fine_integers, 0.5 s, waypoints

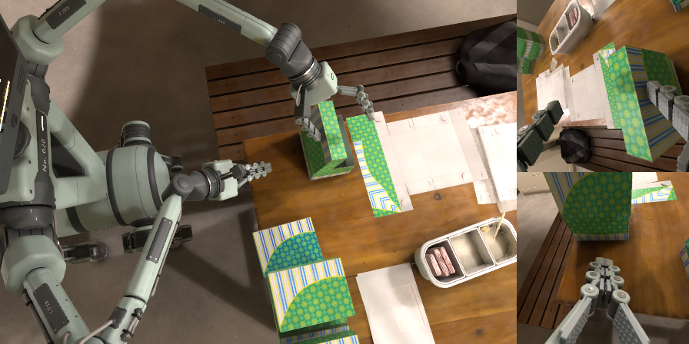R 588 -115 90, 77 22 -60, 0 -94 -34, 0. L 776 -86 198, 50 -50 -70, -81 0 -58, 116. Camera 534 -348 969, 4 25 -97, 98 -19 0
58847,-11482,9001,-25525,2155,-11970,0,77604,-8621,19811,-18238,21752,-11812,11599

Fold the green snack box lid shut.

58872,-11497,8974,-25522,2149,-11961,0,83186,-8603,14032,-18198,21655,-11890,11600
